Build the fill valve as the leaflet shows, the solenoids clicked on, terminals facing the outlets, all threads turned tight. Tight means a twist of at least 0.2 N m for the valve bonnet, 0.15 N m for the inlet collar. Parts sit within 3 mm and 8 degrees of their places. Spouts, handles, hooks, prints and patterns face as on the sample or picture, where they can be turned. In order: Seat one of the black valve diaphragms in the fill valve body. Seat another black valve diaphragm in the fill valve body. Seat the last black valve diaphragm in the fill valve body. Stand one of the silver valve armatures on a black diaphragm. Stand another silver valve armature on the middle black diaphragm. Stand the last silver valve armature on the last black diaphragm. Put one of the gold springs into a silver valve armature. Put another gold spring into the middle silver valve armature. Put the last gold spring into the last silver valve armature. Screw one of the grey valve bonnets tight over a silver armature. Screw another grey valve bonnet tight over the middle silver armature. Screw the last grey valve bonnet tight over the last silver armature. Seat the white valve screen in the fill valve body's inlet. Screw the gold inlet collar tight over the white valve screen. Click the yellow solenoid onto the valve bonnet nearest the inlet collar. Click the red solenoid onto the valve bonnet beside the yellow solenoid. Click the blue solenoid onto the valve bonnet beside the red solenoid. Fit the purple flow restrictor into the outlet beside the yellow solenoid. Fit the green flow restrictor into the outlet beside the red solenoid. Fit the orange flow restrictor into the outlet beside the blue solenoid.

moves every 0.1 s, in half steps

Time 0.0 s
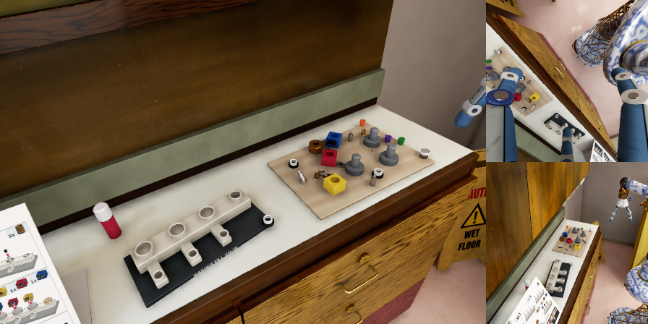C538 R591560334500600500438499421142t500418647i571541647m429541647e589510254

hold
R500494500
R500480500e500482500
R500464500e500464500
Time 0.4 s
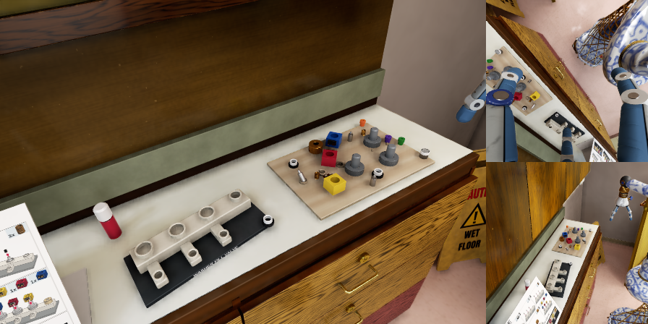C538 R591556334500600500438499421142t500418647i571541647m429541647e589509254

R500454500e499456502
R500450500e497458501
R500454500e497458501
R500466500e503458499
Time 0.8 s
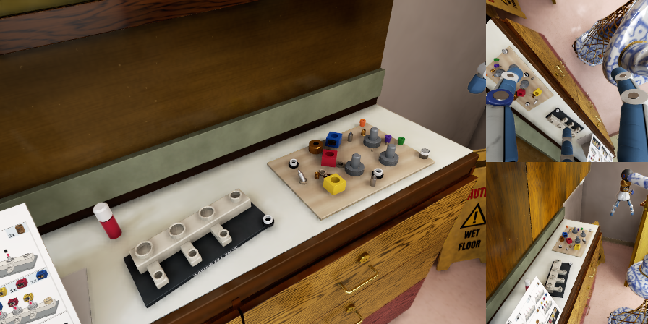C538 R591547334500600500438500421142t500418647i571541647m429541647e589500254

R500484500e503470497
hold
R500500500
hold
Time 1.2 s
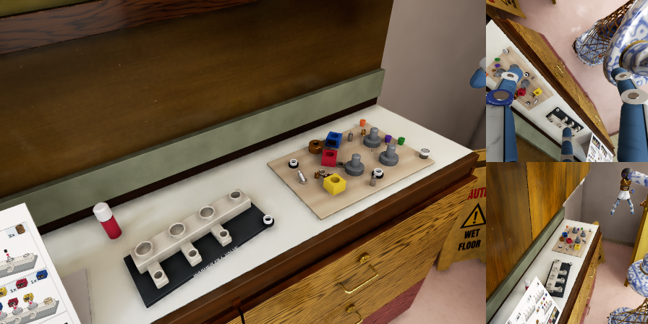C538 R591545334500600500438499421142t500418647i571541647m429541647e589496254

hold
hold
B504495500
B511486500
B520475500
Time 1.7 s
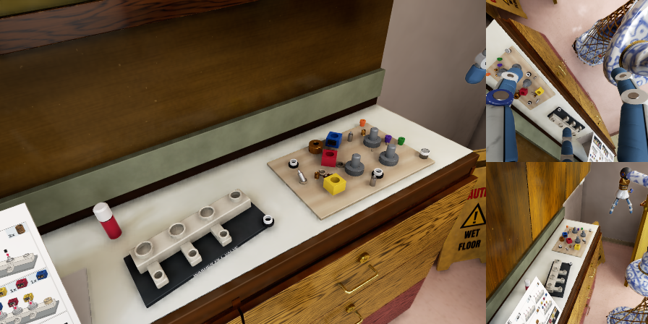C538 R591545336500600500438500421142t500418647i571541647m429541647e589496257

B527466500
B533459501
B536456501
B537455500
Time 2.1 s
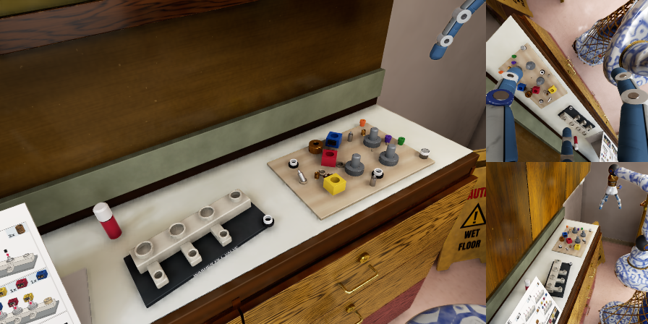C538 R590545362500600500438499421142t500418647i571541647m429541647e589496279

B534457500
B530463501
B523471501
B515482500
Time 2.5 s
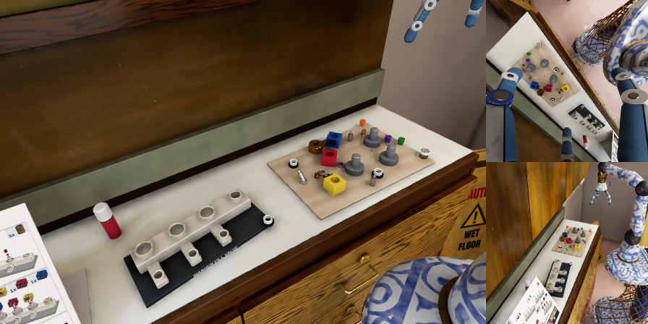C538 R590545382500600499438499421142t500418647i571541647m429541647e589496300

B506492500
hold
hold
hold
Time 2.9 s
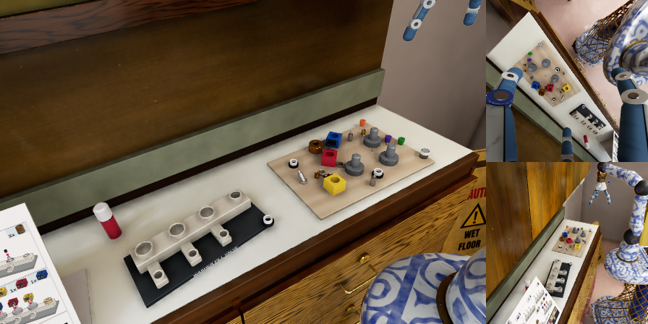C538 R590545382500600500438499421142t500418647i571541647m429541647e589496303

hold
hold
hold
R499506502t500505500i495497500m505497500
R497514503t500511500i491495500m509495500
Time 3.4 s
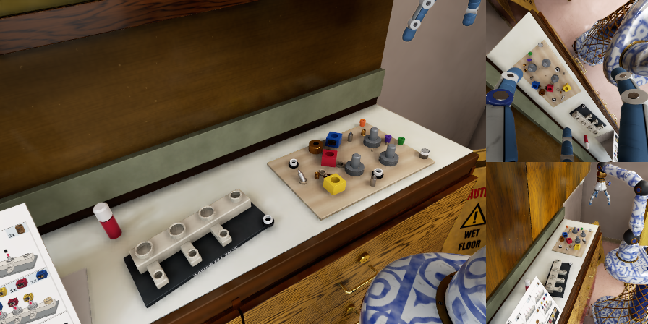C538 R590546383500600500438499421142t500419647i570540647m430540647e589496303

R497510503t500512500i490494500m510494500
Rt500510500i491495500m509495500
Rt500507500i491495500m509495500
Rt500505500i491495500m509495500
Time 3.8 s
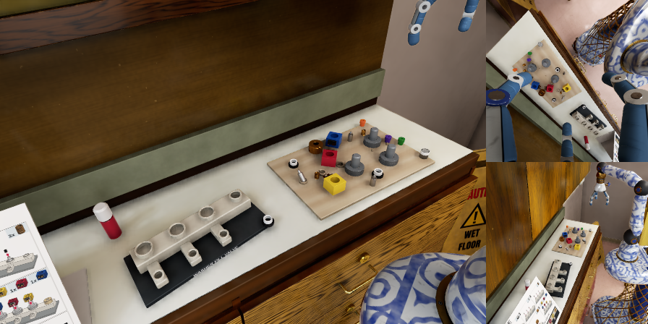C538 R589547383500600499438499421120t500432647i559534647m441534647e589496303

Rt500505500i491495500m509495500
R500500500t500506500i491495500m509495500
Rt500507500i491495500m509495500
R495508507501498498500t500508500i491495500m509495500
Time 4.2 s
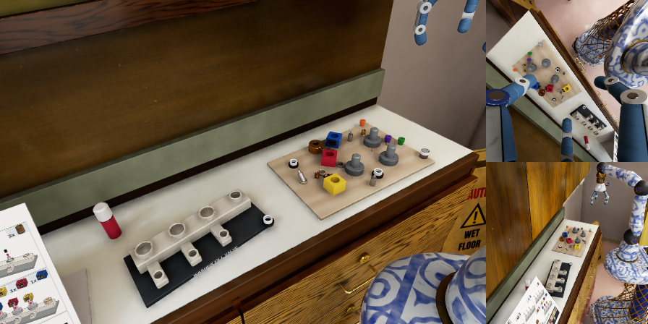C538 R590547383500600500438499421099t500439647i548528647m452528647e589496303

R487524519502496494500t500508500i490494500m510494500
R476546532505494493500t500508500i490494500m510494500
R469570544505492491500t500508500i490494500m510494500
R469594551503490491500t500508500i489494500m511494500e460504541
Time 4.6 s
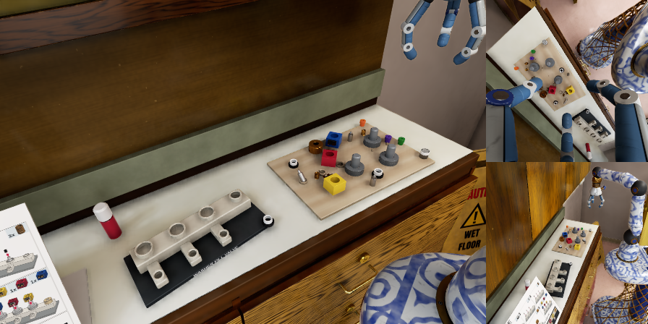C538 R586555388504600502441503419075t500449647i537521647m463521647e583496307

R469618552503488492500t500511500i489494500m511494500e467508552
R474640548499486496500t500512499i489493499m511493499e477514564
R476646538497486501500t500513499i495497499m505497499e487516567
R479638522498488506500t500513500i495497500m505497500e499518561
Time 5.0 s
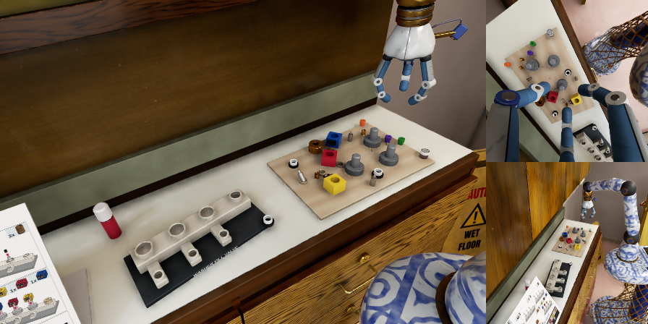C538 R580581399509600501449506414048t500462647i525514647m475514647e577499321

R481626510499490510500t500512500i496498500m504498500e510518555
R484604503500494511500t500501499i497498499m503498499e515516546
R486574497501496509500t500510496i483490493m517490493e516512531
R491544497500498506500t500504500i499499500m501499500e513506517
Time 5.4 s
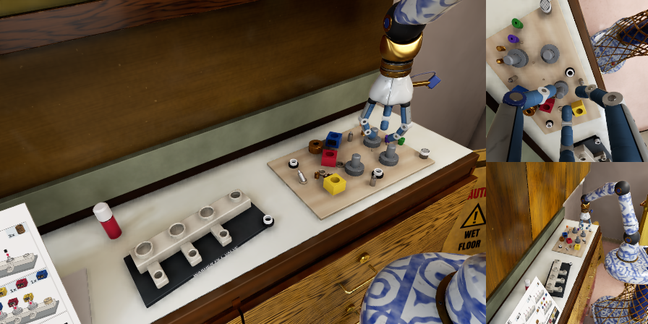C538 R576607401503600500455501411034t500472646i520512646m480512646e580503332

R497518497t500510497i490494495m510494495
R500502500501500503500t500496502i507504503m493504503
Rt500498501
Rt500497502
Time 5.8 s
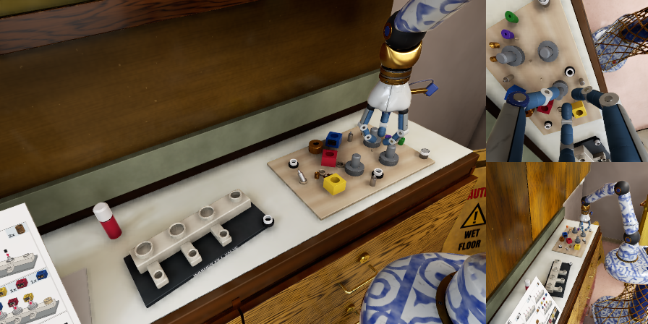C538 R575610400500600500455500411025t500476646i517509645m483509645e580503333

R500500500t500499501i504503501m496503501
R501506498500512500500
R503510497500528500500
R505516498500552500500
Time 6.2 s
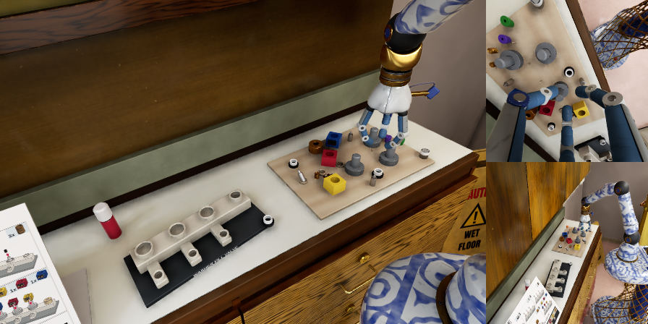C538 R575611400500600500446500416032t500476646i520512646m480512646e580503333

R505518498500572500500
R506518496500582500500
R506518496500584500500
R506518496500584500500
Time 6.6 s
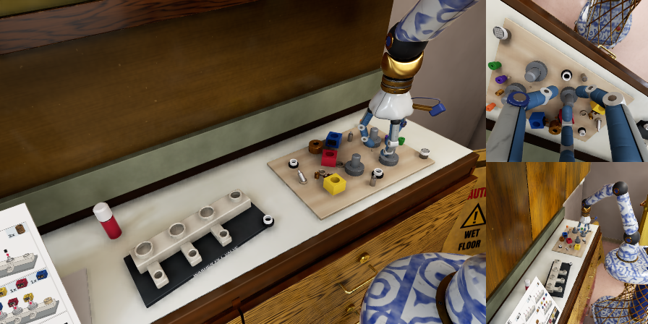C538 R576616399500600500408500460032t500476646i521512646m479512646e578504335

R505516498500584500500
R505516498500584500500
R503518497500584500500
R503520497500584500500
